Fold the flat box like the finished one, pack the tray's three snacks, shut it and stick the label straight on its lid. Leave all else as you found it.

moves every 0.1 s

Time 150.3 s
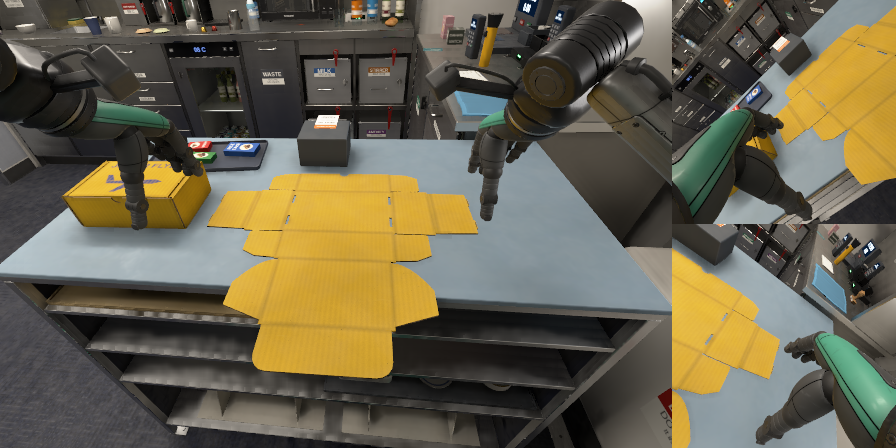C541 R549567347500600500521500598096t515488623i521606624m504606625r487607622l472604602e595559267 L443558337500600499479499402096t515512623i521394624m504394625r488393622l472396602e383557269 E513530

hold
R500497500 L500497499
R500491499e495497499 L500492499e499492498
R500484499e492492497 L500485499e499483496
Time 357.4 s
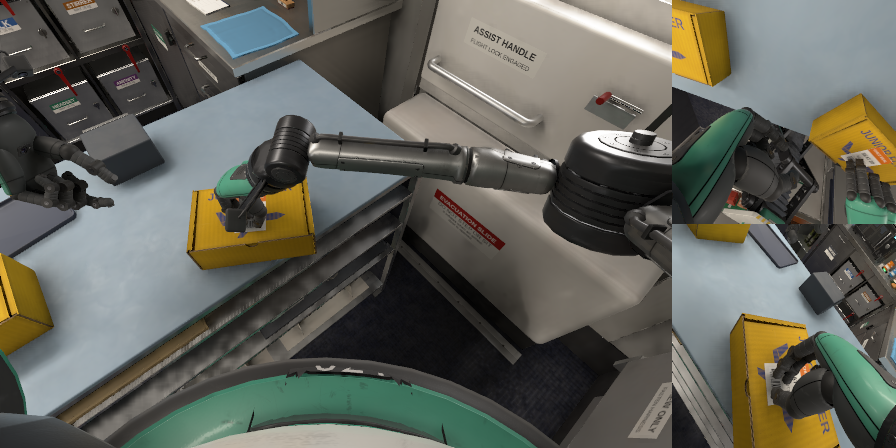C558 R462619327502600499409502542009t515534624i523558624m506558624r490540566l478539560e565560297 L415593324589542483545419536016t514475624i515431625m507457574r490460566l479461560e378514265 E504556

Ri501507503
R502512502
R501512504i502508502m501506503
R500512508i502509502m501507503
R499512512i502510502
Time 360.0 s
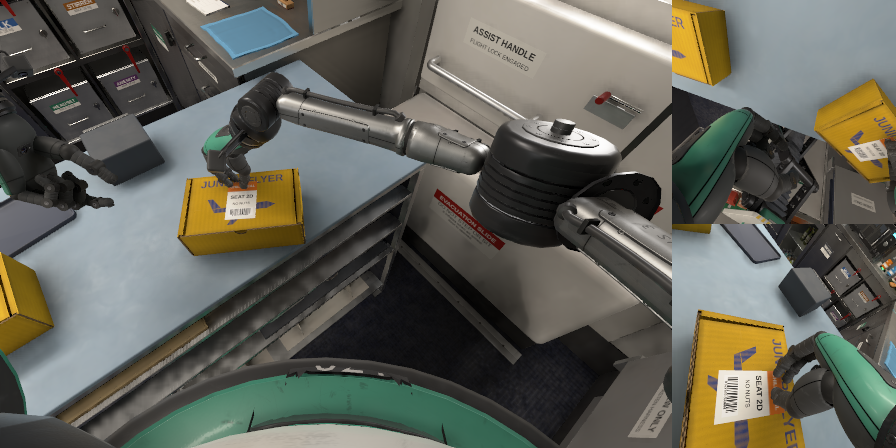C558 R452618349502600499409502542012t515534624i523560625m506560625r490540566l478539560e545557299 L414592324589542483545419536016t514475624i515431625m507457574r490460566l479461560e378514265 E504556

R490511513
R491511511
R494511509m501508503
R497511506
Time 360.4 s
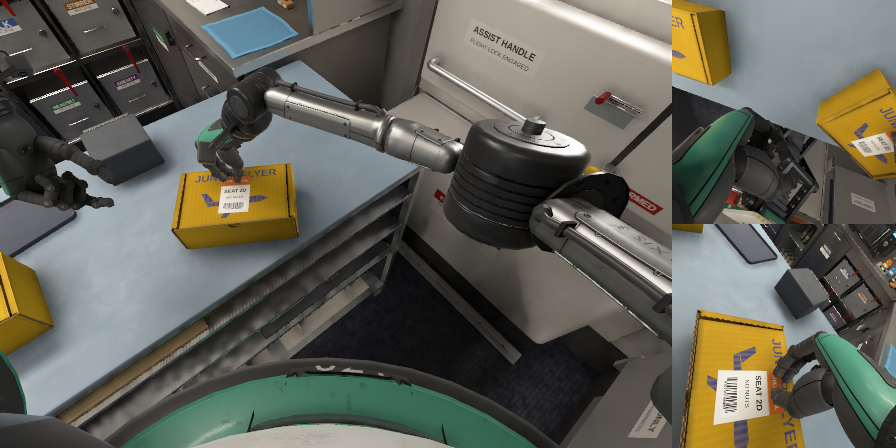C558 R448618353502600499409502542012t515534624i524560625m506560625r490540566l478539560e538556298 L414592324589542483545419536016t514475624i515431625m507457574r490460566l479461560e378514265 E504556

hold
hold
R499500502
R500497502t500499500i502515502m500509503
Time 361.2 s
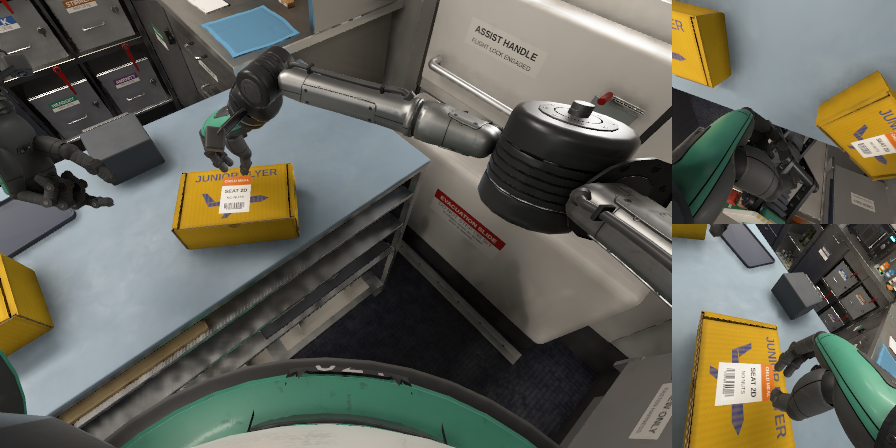C558 R456610350501600500409501542025t515530624i524568626m507570627r490540566l478539560e548554299 L415593324589541483545419537016t514475624i515431625m507457574r490460566l479461560e379514264 E504556

R561485482501497504500t500492500i499501499m500501498e576498499
R562486482501497504500t500496500i500501499m500500499e573500490
R561487481501497504500t500492500i500508500m500506500e570500483
R558487481501497504500t500497500i500503500m500502500e564498478
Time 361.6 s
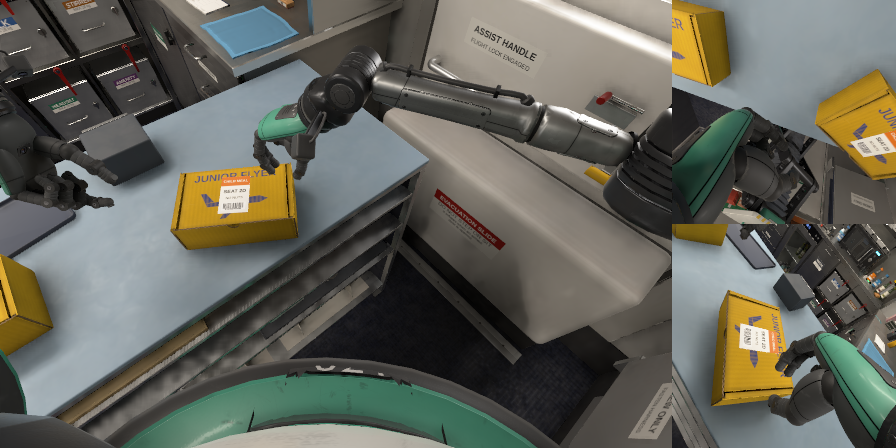C558 R480604342495600503408494538034t515523624i524571625m507572625r490540566l478539560e577553296 L415593324589542482545419537016t514475624i515431625m507457574r490460566l479461560e378514264 E504556

R548489484501497503500t500493500i500507500m500507500
R536492488501498502500t501492500i500507500m500507500
R519496493
R507499498
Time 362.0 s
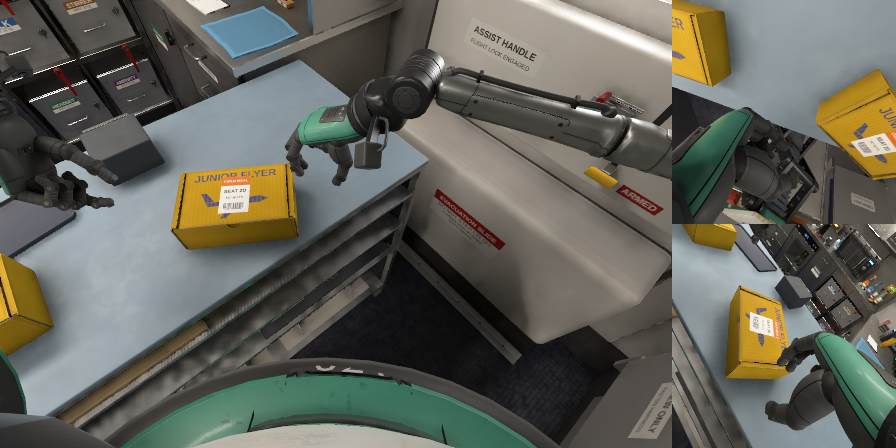C558 R492601339492600504407491536048t515516624i524578625m507578625r490540566l478539560e593553289 L415593324589542483545419536016t514475624i515431625m507457574r490460566l479461560e378514265 E504556

Rt500499500
R500500501499500500500
hold
hold
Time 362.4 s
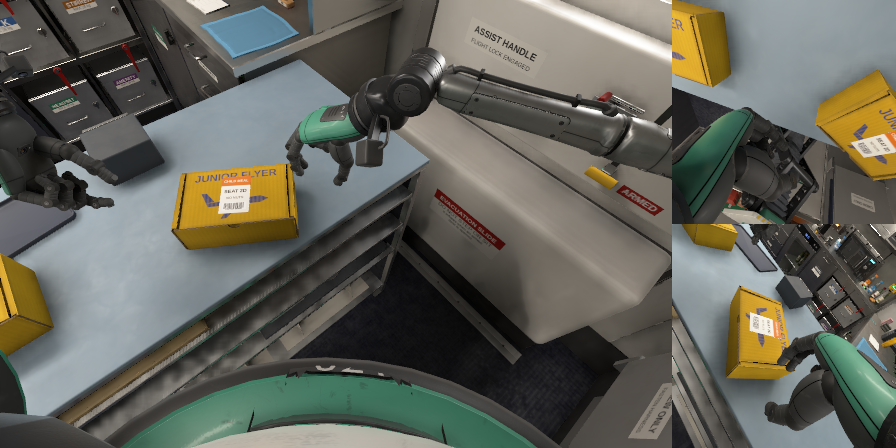C558 R493601338492600503407491536050t515514624i524579625m507579625r490540566l478539560e593553289 L415593324589542483545419537016t514475624i515431625m507457574r490460566l479461560e378514264 E504556

hold
hold
hold
hold
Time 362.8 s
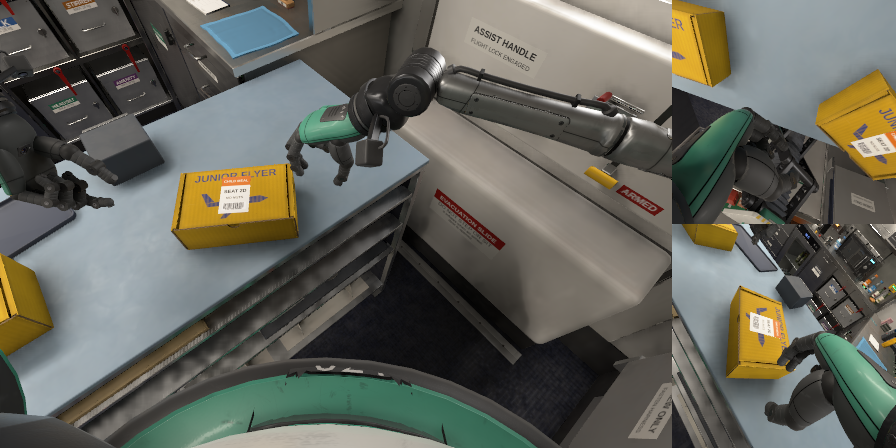C558 R493601339492600503407491536050t515514624i524579625m507579625r490540566l478539560e593553289 L415593324589542483545419537016t514475624i515431625m507457574r490460566l479461560e378514264 E504556

hold
hold
hold
hold
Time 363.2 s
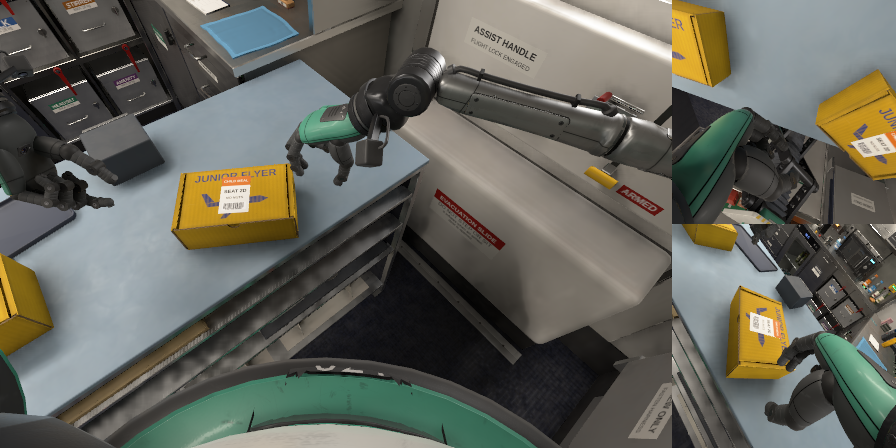C558 R493601339492600503407491536050t515514624i524579625m507579625r490540566l478539560e593553289 L415593324589542483545419537016t514475624i515431625m507457574r490460566l479461560e378514264 E504556

done
